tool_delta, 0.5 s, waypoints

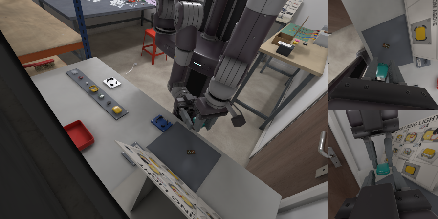R 184 436 365, 31 0 -95, -95 0 -31, 50. L 191 414 336, 1 100 1, -95 1 -31, 32. Base. Camera 1414, 10 72 69, 99 -14 0

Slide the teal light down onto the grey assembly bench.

R511501494 L500500500500500500496 B500500500
